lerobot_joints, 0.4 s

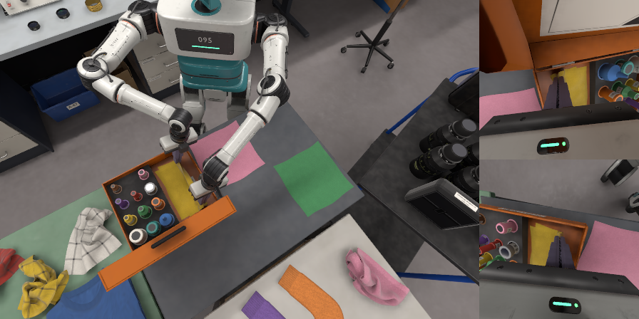R joints 95 18 -104 94 -97 86 -141, 487 -95 896, 15 -20 -97, -58 77 -25, 2. L joints 99 3 -124 47 -54 57 -110, 649 29 895, 18 -23 -96, 58 -76 29, 2. Torso joints 363. Base. Camera 863 147 1849, -39 1 -92, -8 100 5
{"right_j1.pos": 95.4, "right_j2.pos": 18.4, "right_j3.pos": -104.1, "right_j4.pos": 93.7, "right_j5.pos": -96.9, "right_j6.pos": 86.2, "right_j7.pos": -141.3, "right_grip.pos": 2, "left_j1.pos": 98.5, "left_j2.pos": 3.5, "left_j3.pos": -124.1, "left_j4.pos": 46.5, "left_j5.pos": -53.7, "left_j6.pos": 56.7, "left_j7.pos": -109.8, "left_grip.pos": 2, "t1.pos": 362.6, "forward.pos": 0.0, "left.pos": 0.0, "turn_left.pos": 0.0}

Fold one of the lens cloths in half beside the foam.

{"right_j1.pos": 94.3, "right_j2.pos": 18.1, "right_j3.pos": -104.1, "right_j4.pos": 94.1, "right_j5.pos": -97.2, "right_j6.pos": 85.1, "right_j7.pos": -140.3, "right_grip.pos": 1, "left_j1.pos": 97.9, "left_j2.pos": 3.1, "left_j3.pos": -124.9, "left_j4.pos": 46.2, "left_j5.pos": -54.1, "left_j6.pos": 57.8, "left_j7.pos": -109.7, "left_grip.pos": 1, "t1.pos": 362.6, "forward.pos": 0.0, "left.pos": 0.0, "turn_left.pos": 0.0}
